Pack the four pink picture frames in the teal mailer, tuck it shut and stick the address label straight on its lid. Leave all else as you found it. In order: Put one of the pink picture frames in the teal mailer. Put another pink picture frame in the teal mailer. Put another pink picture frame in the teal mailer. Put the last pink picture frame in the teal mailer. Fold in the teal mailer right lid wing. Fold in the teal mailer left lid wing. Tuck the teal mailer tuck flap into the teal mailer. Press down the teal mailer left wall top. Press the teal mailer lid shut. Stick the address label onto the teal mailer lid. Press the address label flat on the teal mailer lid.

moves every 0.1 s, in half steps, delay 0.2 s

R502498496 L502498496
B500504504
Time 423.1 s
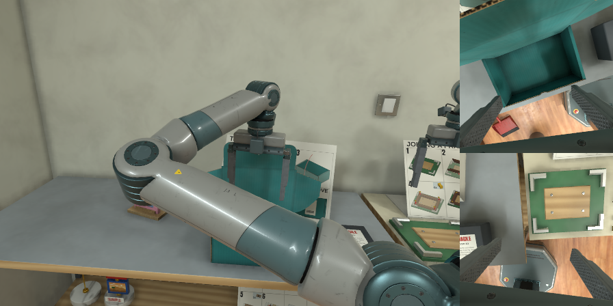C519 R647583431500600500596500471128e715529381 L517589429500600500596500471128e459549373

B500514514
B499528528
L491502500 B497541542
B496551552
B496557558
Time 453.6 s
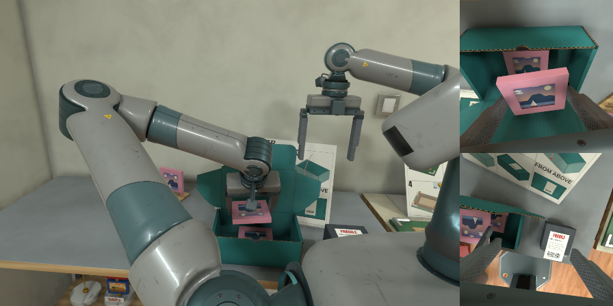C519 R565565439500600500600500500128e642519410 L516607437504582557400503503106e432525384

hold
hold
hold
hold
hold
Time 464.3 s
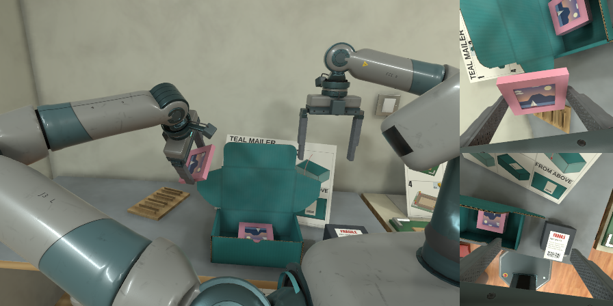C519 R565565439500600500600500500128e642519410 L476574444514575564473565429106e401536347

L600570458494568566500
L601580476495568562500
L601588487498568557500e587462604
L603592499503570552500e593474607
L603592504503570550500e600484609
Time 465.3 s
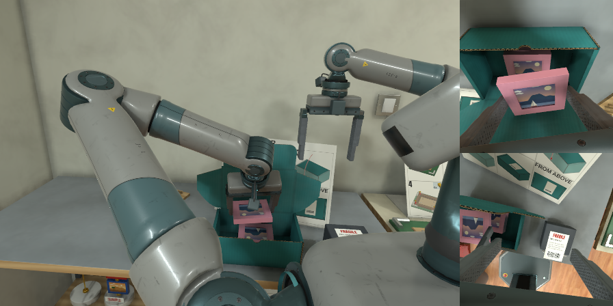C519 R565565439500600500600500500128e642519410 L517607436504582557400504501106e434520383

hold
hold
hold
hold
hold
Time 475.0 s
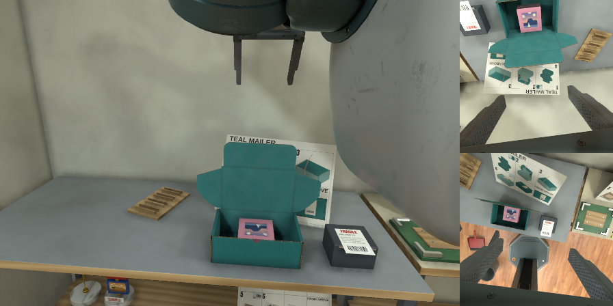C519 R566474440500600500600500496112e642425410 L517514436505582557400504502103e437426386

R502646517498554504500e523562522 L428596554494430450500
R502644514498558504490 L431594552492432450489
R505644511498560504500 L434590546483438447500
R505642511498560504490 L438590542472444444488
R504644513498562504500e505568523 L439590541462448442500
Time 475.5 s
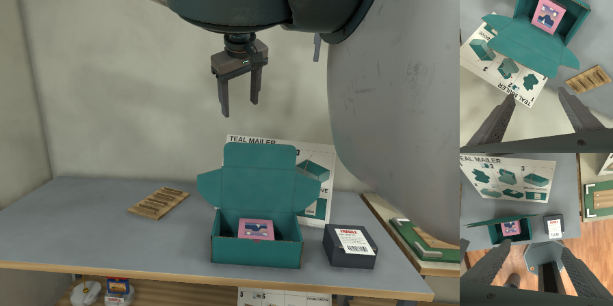C519 R566504444497600499591502459094e647437415 L503534447506583556418536456080e424448387

R501644516498562504490 L441590539458450444489
R501644516498566504500 L441588536455448446500
R501642516498566504489 L442588532452448449489
R500642514497568506500 L441588528449446452500e496562504
R500642514497570506488 L441588522446448457494
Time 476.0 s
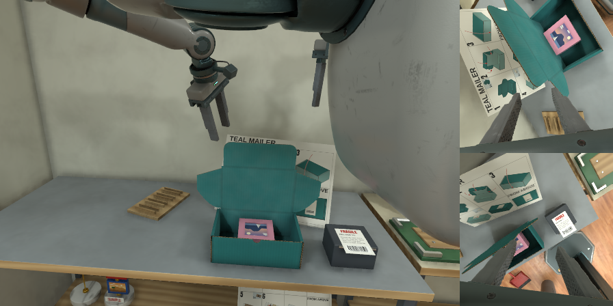C519 R566534447495600500564503423063e649451420 L490554456523591536459542419046e413465380

R498642513497572506500 L441588517447458464500
R498642513497572506489 L440590512449472469500
R497642514496572504500e477588513 L439592508456490473500
R498634516496568501500e473582512 L442586505463502475500
R498596510497548500500e476556509 L462560500476506484500
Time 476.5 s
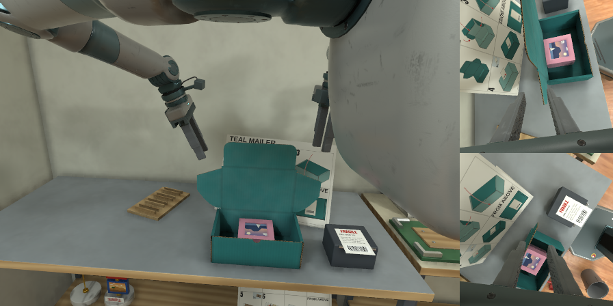C519 R565564451492600500518501402040e647468423 L477573460541591510495513401040e413479381

R501548504500526500500 L480528499489504491500
R503512500501510501500 L497506497497502497500
hold
L503496494
hold
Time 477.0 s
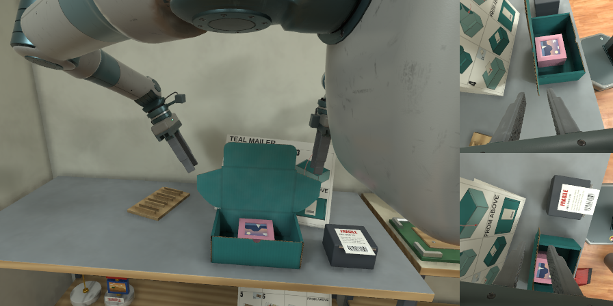C519 R564579453491600500491499400040e643478425 L470583461550586496493500400040e418491386

hold
hold
R500498500 L503498500
hold
hold
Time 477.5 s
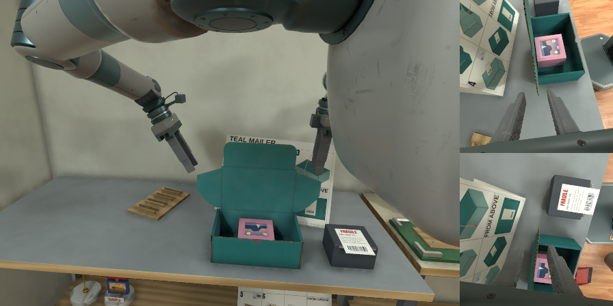C519 R564580453491600500491500400040e644478425 L470583461550587496493500400040e418491386

hold
R500524497 L516518496e515508513
R499548496500498500500 L527540494500502500500
R499568496 L537558493501504501500
R500568497501498501480 L537560493501504501480
R500550497503498500500 L527542494
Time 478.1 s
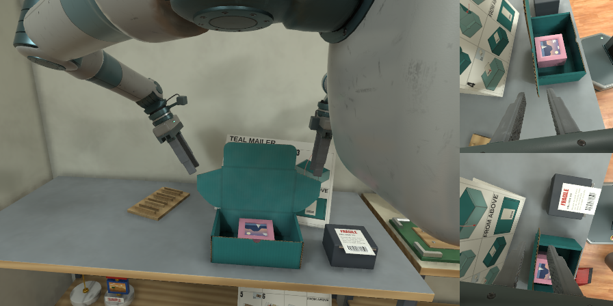C519 R564583453491600500492499400040e643480425 L472585461550587496493500400040e419492387

R500526497
hold
R502498496500500500480 L503498497500500500480
R502498496
R502498496500504500500 L503498497500496500500
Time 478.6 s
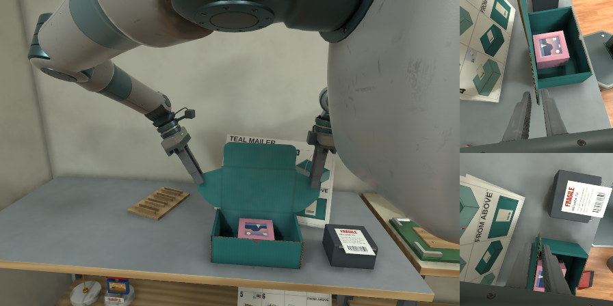C519 R564592453491600501493500400020e641486425 L477594460549587496491500400020e422497389

R499498487500522500500 L503498486500476500500
R496498476500546500500 L502498473500454500500e455478458
R492498469500562500500 L505498462501436501500e442466445
R488498464501570501500 L508498456500430500500e448460448
R485498467500570500500 L513498458500432500500e463454464
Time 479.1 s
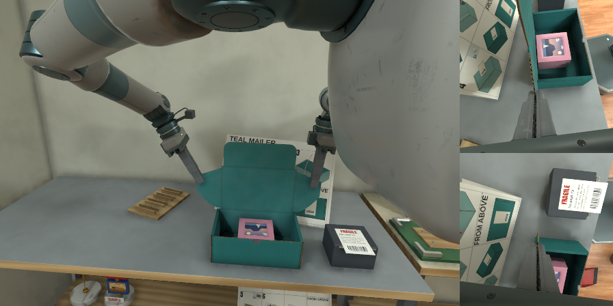C519 R563592452491600501482500402002e641486425 L477594459549587501502500400002e419496386

R484498471500568500500 L515498464500436500500e483438488
R485498476500560500500 L518498469499444499500e501432510
R486498480500550500500 L518498475499452499500e511442517
R488498484499542501500 L519498477499458499500e511464514
R486496485497540500500e490506501 L519498477499462499500e500494500
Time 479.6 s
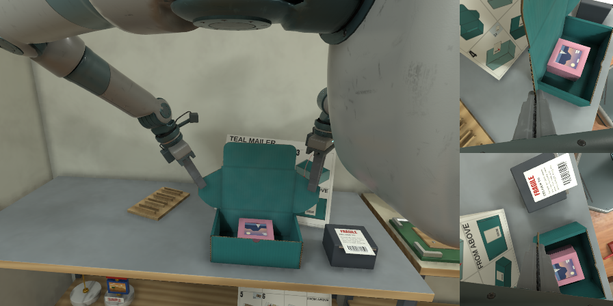C519 R560592445493600506439500421002e640487425 L478594452543587525548501412002e411484379

R485498484500542500500e479506504 L522500474499460499500e485536478
R482498481500548500500 L525500474499454499500e476568462
R478498482500554500500 L528500474499446499500e481588463
R474498484499562501500 L532500475499440499500
R471498486499566501500 L536500480501434499500
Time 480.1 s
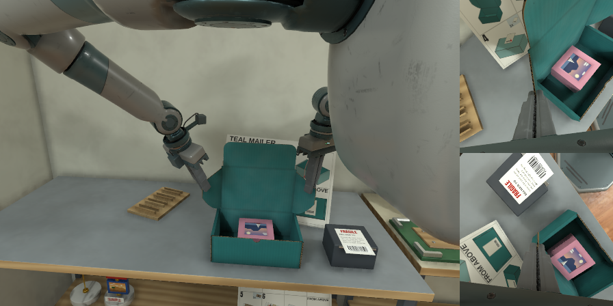C519 R557592443495600508417500444002e636488426 L482594448534587536572501431002e409484376

R468498489499570501500 L539500483501432499500
R468498489500570500500 L541500486501430499500
R469500488500570500500 L537504484501432499500e548562542
R474504484506564500500 L532508481506438497500e548564537
R481512477520544501500 L522516477520458495500e529566508
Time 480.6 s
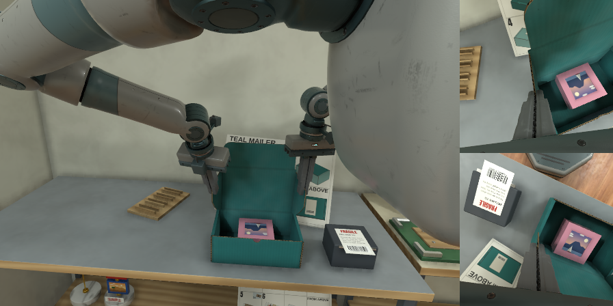C519 R551592440499600509401500488002e630491427 L488594444513586548596501472002e411501374

R488520470535522500500 L514524471534478495500
R493528463544508497500 L505532468544494494500
R496532460548502496500e445534497 L501536463548500496500
R497536462551500496500 L500540465551500496500
R497538465551498496500 L500542467551500496500
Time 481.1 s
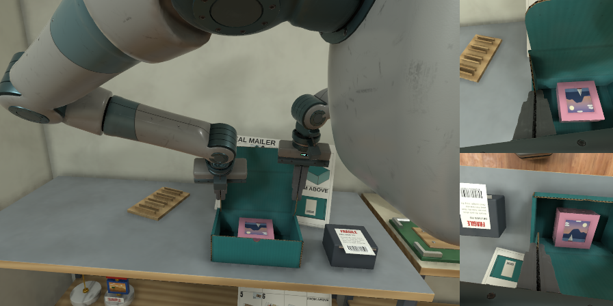C519 R547595436503597526401499517002e622495427 L492597439501576565600499500002e415515374

R497542467551500496500 L499546470551500496500e516586441
R498542469551500496500 L499546473550500497500
R498544472551500496500 L501548475550500497500
R498540474547498497500 L501544477545500499500
R498526483531498498500 L502530484531500498500
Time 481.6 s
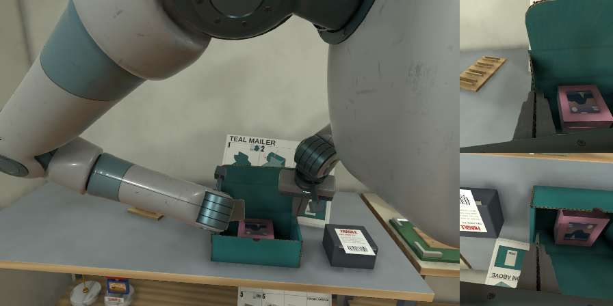C519 R546603430506580560401496516002e607508424 L492605434503547588600495499002e417534360

R499512490 L502516490
L504506496504500502500
hold
L503502497
R501498499500498500520
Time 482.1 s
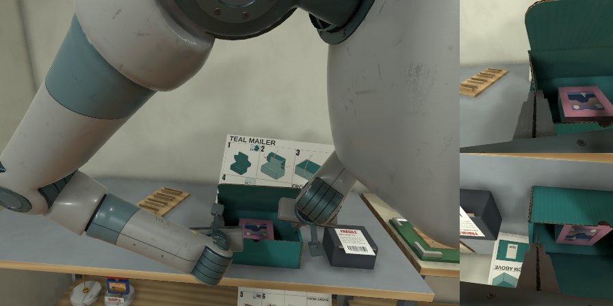C519 R546609426508566575401494515002e598520419 L492611431504527596600493498002e421544354

hold
R501498499
R503498500500500500500
hold
R501482483e491490503
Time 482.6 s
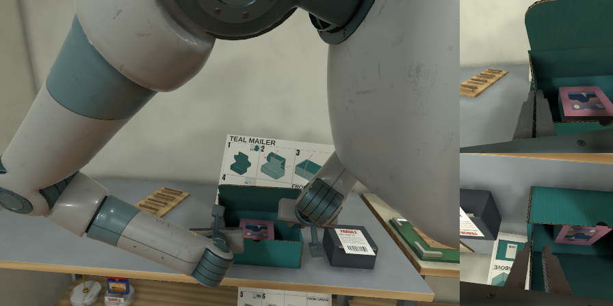C519 R546609426507566575401494514022e598520419 L492611431504527596600494498002e421544354

R500458459500500500507
R500434436490488490500
R504418425475472474510
R508404429464456459500e492388535
R510394438459446454508e497360538
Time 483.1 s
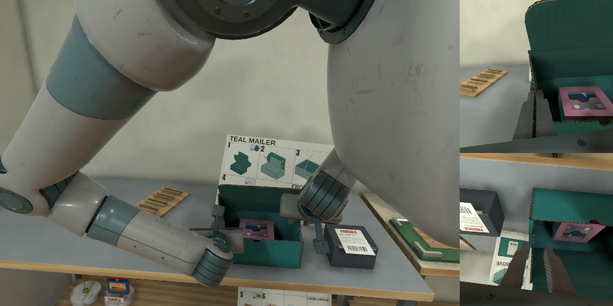C519 R545602420506567574401497512036e597518419 L492611431504527596600494498002e421544354

R508388454456440453500e509340536
R504388472453436456507e527330529
R487398498453432459500e542328521 Le500498503
R470410523453428465507e545340510
R446430545456428470500e537374501
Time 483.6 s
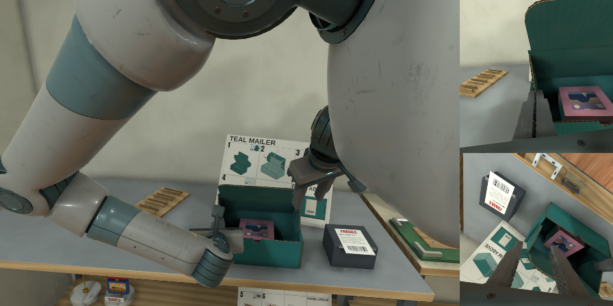C519 R546581410505584553408525469051e597491426 L492611431504527596600494498002e422544354

R426448564458432476505e523410498
R410470574461436482500e502452496
R400486581464440488506
R396506579465440492500
R397520575468438495506
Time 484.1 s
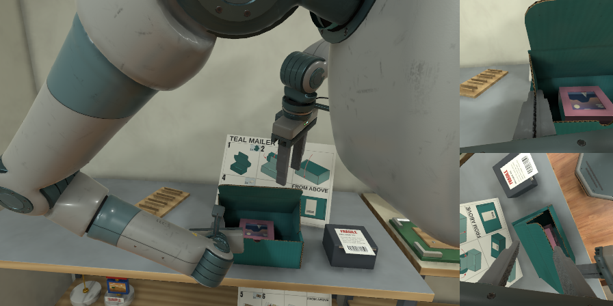C519 R533569421504596527441524423069e602466427 L492611431504527596600494498002e422544354

R406536558468436498500
R422552537467436500500
R446562510474450502500
R468570486486470502500
R484572471
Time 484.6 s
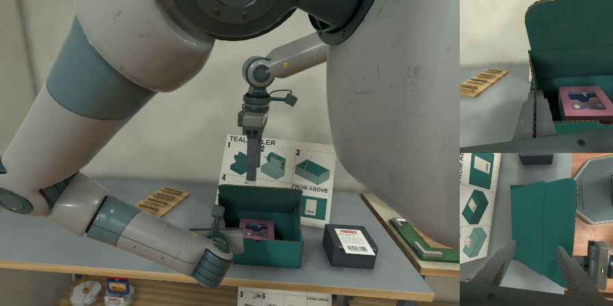C519 R513576434501600504481504402075e593475426 L492611431504527596600494498002e421544354

R493574466501496501497
R498572472506498500500
R500572483513500499500
R503556494514500498500
R503538500510500499503
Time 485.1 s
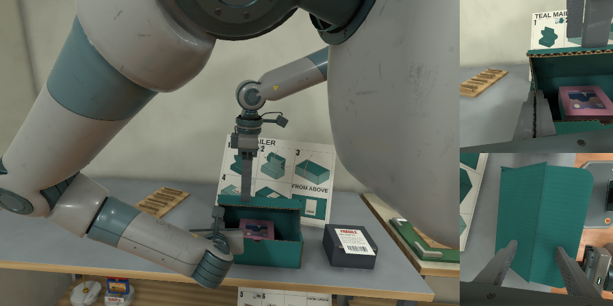C519 R510590429500600500490500400072e588487424 L492612431504526596600494498002e422545354

R504516496496500501500
R505498490477500502500
R505490487473500503500
hold
hold
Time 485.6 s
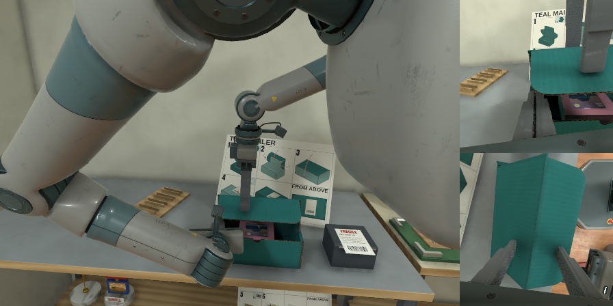C519 R509595429500600497491497400075e587492424 L492612431504528596600494498002e421544354

hold
hold
L501496499501500501520
hold
hold
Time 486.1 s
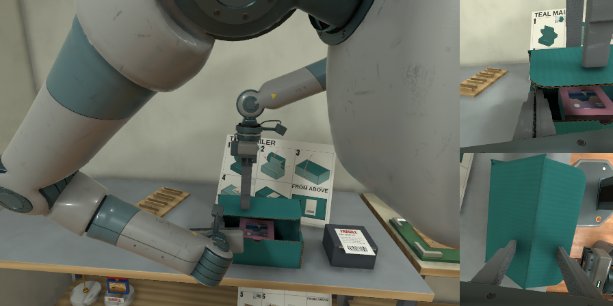C519 R509594428499600491491491401075e588494424 L492612431504528596600494497002e421544354

hold
L502498496
L498492477
L491486456500500500495e484488483
L483486447494508503500
L476488454489518505494
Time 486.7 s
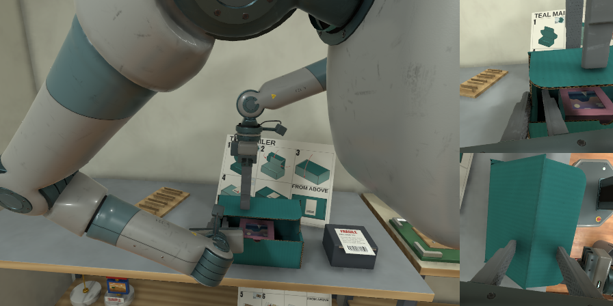C519 R509594428499600491491491401075e588494424 L492611430504527596600494497022e421544354

L468494481483528508500
L470500503480534511496
L482504531476542512500
L496506545474546513495
L507510554476548512500e475420540
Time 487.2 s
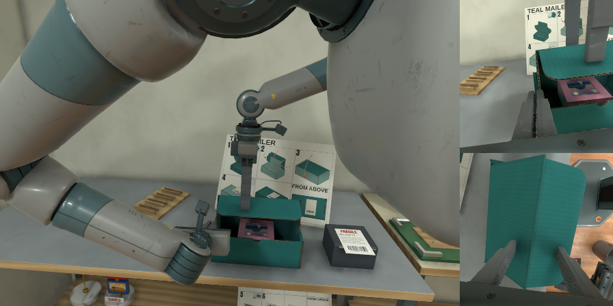C519 R509594428499600491491491401075e588494424 L486610424515535592599497485004e411533350

L514516550477544511500
L512522539483530508500
L508528526490516504500
L504524513
hold
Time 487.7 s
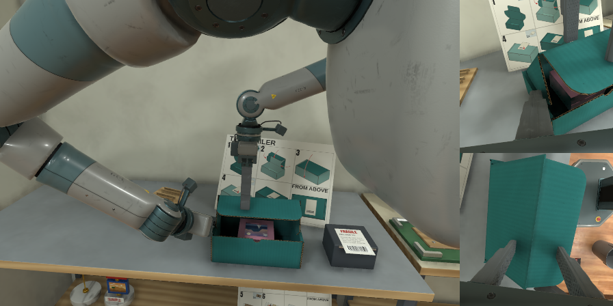C519 R509594428499600491491491401075e588494424 L487613434538551577590501456000e406519356

L501510501
hold
hold
R504510507517500498500
R507520513533500497497
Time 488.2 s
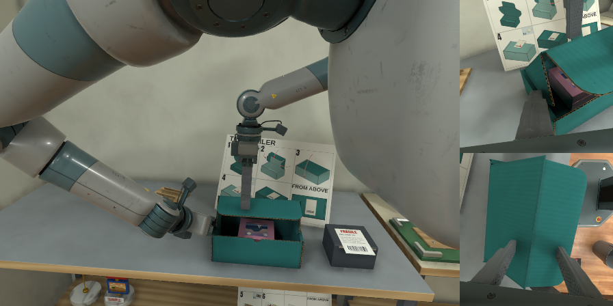C519 R510594428499600491491491401075e588494424 L487615435540552576589500453000e407520357

R508530520547500494500
R508532526551500496487
R508534531553500494500e466508488
R507532534550500494500e476536487
R505522526537500495500e483540488
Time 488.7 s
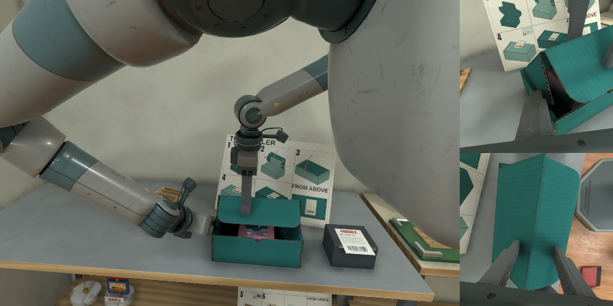C519 R510598430501599512490512401062e584491423 L487615436540552576589500453000e407520357

R504512516
hold
hold
hold
R506514500513500499497e493528493
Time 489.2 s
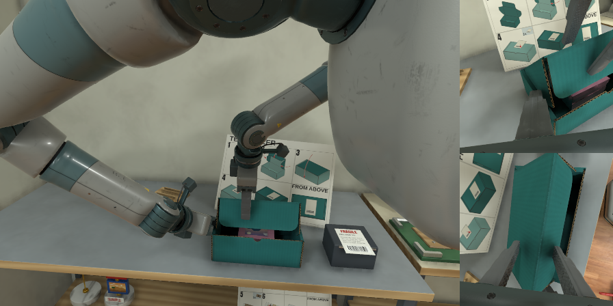C519 R511602434503594533491534406062e581496421 L487615436540552576589500453000e407520358

R506526497523498498496e493552487
R503536492528498498500e489572480
R502536490528500498500e488578476
R502536487526500498497e485566476
R502536487523500498508
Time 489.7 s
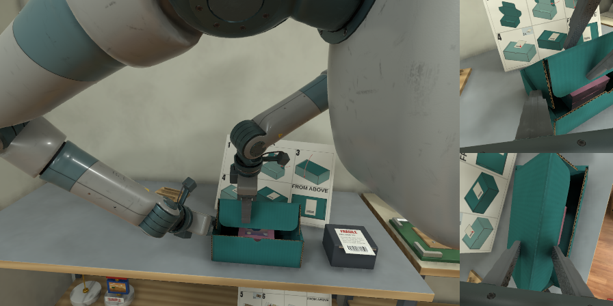C519 R511605433504591542492542410058e581502420 L487615436540552576589500453000e407520358

R503528492
R502516496504500499500
R503508494489500500500
R502504490474500502500
R500502486463500505500
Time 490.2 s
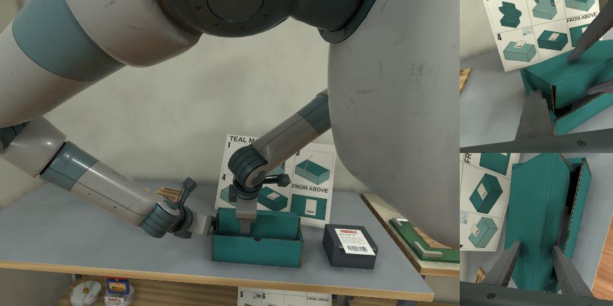C519 R511611431505584555492555417058e577511416 L487615436540552576589500453000e407520358

R499502484457500504500
R499506482456500503500
R498508480456500503496
R496516479457500504509
R498522480459500506500
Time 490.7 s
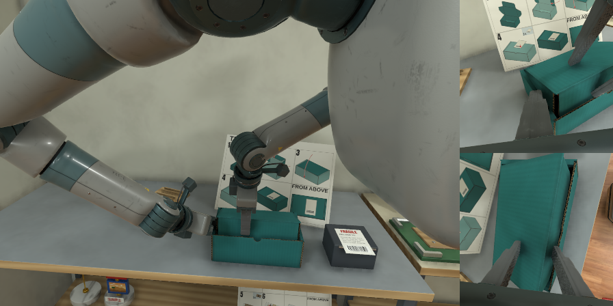C519 R510611429503594535492535407059e583510418 L487615436540552576588500453000e407520357

R498532483466500505500
R499536487476500504500
R500530492
hold
hold
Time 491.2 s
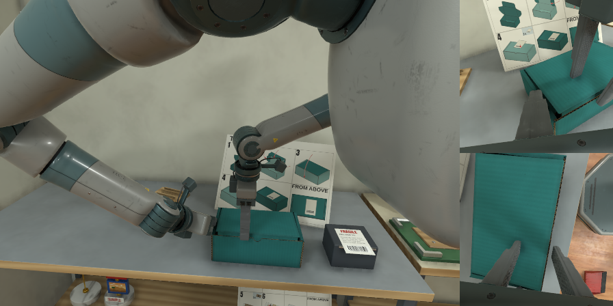C519 R510616426501600509491510401058e587514418 L487615436540552576588500453000e407520357

hold
R507476490496502504500 L501486499
R510454482490508512500 L504464499496498501500
R516440471478520529500 L508452500482488492500e491454520
R521444461465532547497 L517450500465476483500e497442538
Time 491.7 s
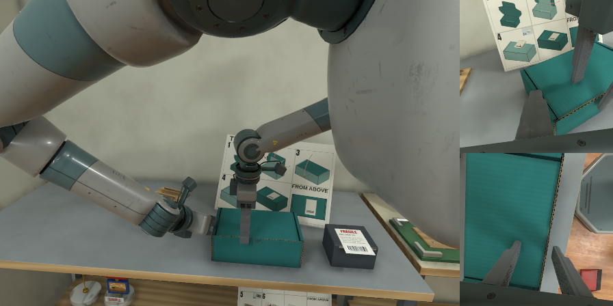C519 R510617424500600506490506401058e587516418 L487614436540552575589500453000e407519357

R524454455456544561500 L528464501451466475500e508442555
R525458457454550568500 L537474504446458472500e521448569
R524460461454554571500 L544482506446454472500e532456577
R524458467453556572500 L547486506444452473500e543456586
R525454468451558571500 L549488509447450476500
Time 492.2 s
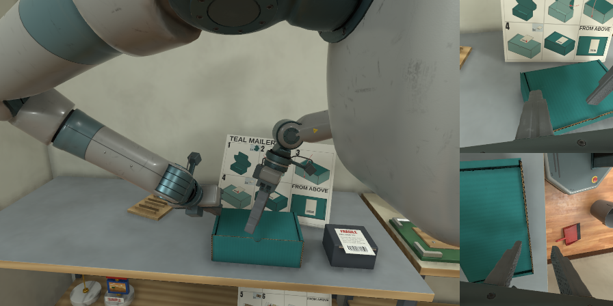C519 R514607417464592487469474409055e616519420 L492606437534566567594476475000e407509365

R531452471451560571497 L552488509447448479500
R536450474451560571500 L556488510450446482500
R546452479451560568500 L556488510451444483500
R554454482453560567500 L558488512454442486500e573474583
R560458488454560562497e598592333 L555488512454440489500
